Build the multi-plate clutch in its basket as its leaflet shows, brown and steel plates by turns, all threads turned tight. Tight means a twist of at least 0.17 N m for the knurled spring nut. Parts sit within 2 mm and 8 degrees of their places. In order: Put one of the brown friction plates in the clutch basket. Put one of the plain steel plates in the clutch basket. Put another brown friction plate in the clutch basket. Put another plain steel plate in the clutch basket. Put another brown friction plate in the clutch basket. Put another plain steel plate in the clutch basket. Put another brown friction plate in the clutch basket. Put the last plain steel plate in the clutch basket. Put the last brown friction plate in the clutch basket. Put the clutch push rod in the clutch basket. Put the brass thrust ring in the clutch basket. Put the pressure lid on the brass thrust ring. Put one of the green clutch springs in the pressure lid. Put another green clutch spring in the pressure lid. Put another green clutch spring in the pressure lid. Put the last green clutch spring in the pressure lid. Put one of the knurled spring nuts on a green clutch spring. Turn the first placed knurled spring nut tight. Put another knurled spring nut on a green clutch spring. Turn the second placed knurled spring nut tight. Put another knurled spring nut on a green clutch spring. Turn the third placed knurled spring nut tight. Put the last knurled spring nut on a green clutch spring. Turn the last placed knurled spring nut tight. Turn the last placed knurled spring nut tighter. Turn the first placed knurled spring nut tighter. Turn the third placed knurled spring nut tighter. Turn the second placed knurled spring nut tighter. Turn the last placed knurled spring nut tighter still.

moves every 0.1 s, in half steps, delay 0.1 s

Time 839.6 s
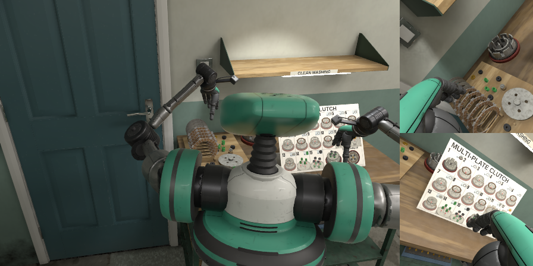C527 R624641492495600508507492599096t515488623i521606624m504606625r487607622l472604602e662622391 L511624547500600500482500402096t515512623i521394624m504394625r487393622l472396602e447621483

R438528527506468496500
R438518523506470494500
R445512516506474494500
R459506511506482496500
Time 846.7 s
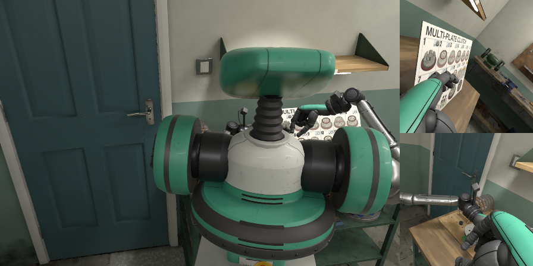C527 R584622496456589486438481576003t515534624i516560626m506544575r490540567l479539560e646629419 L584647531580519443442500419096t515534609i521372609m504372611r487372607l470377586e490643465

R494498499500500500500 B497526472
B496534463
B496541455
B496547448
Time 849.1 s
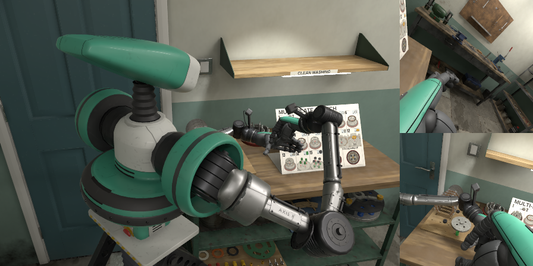C527 R558621475456589513492481598003t515534624i516560626m506544575r490540567l479539560e566629377 L578646504533519408406500466096t515534609i521372609m504372611r487372607l470377586e463643504

B500507492
B500507492
B499508491
B498509491
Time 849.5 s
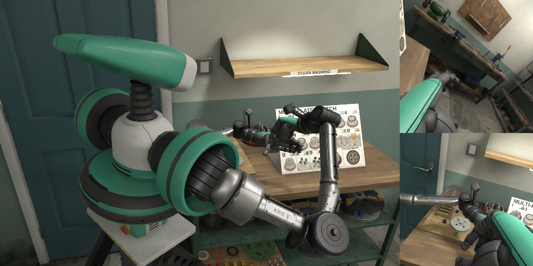C527 R558621475456589514494481598003t515534624i516560626m506544575r490540567l479539560e563629377 L578646503532519407405500468096t515534609i521372609m504372611r487372607l470377586e463643505

B499509490
B499509489
B499510488
B498511488
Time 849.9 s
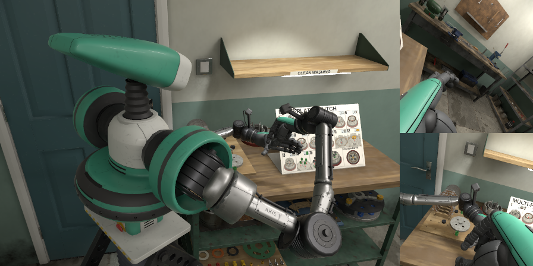C527 R556621474456589516497481598003t515534624i516560626m506544575r490540567l479539560e559629376 L577646502529519406404500471096t515534609i521372609m504372611r487372607l470377586e463643507

B499511488
B498511488
B499511488
B498511488
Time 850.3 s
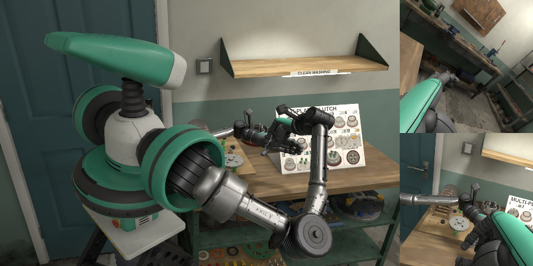C527 R554621474457589517500481598003t515534624i516560626m506544575r490540567l479539560e553629375 L576646501525519405403500474096t515534609i521372609m504372611r487372607l470377586e462643510

B499511488
B498511488
B499511488
B499510488
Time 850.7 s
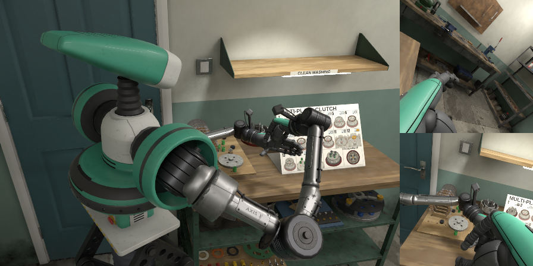C527 R552621473457589519504481598003t515534624i516560626m506544575r490540567l479539560e548629375 L575646499522519404403500478096t515534609i521372609m504372611r487372607l470377586e461643513

B499510489
B498509490
B499509490
B499508491
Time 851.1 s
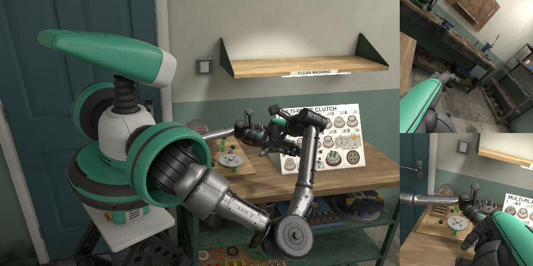C527 R551622473458589520507481598003t515534624i516560626m506544575r490540567l479539560e543629375 L574647498519519404402500481096t515534609i521372609m504372611r487372607l470377586e461643515

B499508492
B499507493
B499506493
B499505494
